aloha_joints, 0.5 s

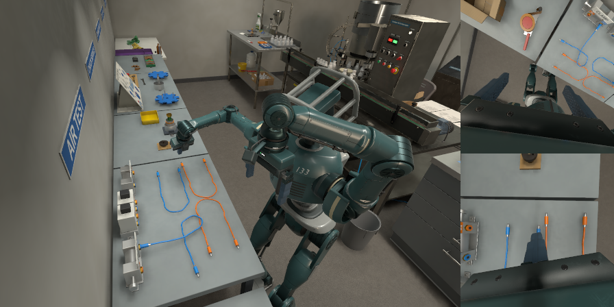R joints 110 104 -105 117 -118 102 101, 292 -574 144, -2 -43 -90, -100 3 1, 0. L joints 160 17 -130 71 -28 107 -142, 393 140 501, 0 0 -100, 0 -100 0, 110. Torso joints 402. Base. Camera 777 482 952, -50 -64 -58, -81 59 5
[2.790, 0.304, -2.266, 1.236, -0.484, 1.865, -2.472, 1.00, 1.912, 1.810, -1.838, 2.038, -2.054, 1.775, 1.768, 0.00, 0.402, 0.000, 0.000, 0.000]

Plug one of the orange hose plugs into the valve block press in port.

[2.790, 0.304, -2.265, 1.235, -0.483, 1.865, -2.472, 1.00, 1.891, 1.816, -1.860, 2.028, -2.065, 1.746, 1.803, 0.14, 0.402, 0.000, 0.000, 0.000]
